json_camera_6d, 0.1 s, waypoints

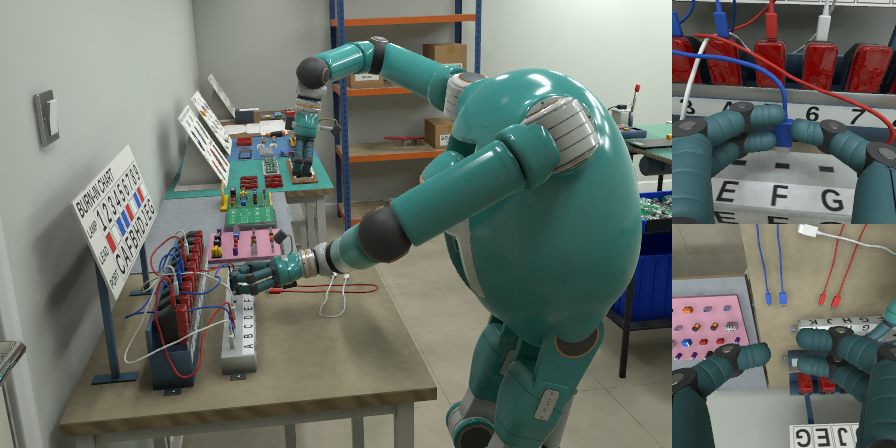R -87 -114 1610, -15 96 26, 13 27 -95, 19, tips 0 -19 130, 12 17 131, -12 18 131. L -215 115 1410, -97 20 -13, -18 -25 95, 7, tips 0 14 129, 12 -8 131, -12 -13 130. Base. Camera 587, -4 -96 -29
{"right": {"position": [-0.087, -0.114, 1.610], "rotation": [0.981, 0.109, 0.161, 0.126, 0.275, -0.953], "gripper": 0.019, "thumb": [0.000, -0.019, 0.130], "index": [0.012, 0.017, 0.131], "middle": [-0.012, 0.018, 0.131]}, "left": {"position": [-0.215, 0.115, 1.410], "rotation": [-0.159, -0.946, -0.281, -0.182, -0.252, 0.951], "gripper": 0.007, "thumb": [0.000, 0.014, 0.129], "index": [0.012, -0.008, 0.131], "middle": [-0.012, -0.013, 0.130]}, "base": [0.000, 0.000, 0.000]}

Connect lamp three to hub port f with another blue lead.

{"right": {"position": [-0.087, -0.114, 1.610], "rotation": [0.980, 0.109, 0.166, 0.130, 0.280, -0.951], "gripper": 0.020, "thumb": [0.000, -0.019, 0.130], "index": [0.012, 0.017, 0.130], "middle": [-0.012, 0.018, 0.131]}, "left": {"position": [-0.215, 0.117, 1.411], "rotation": [-0.159, -0.944, -0.290, -0.197, -0.257, 0.946], "gripper": 0.000, "thumb": [0.000, 0.000, 0.121], "index": [0.012, 0.004, 0.123], "middle": [-0.012, -0.003, 0.125]}, "base": [0.000, 0.000, 0.000]}
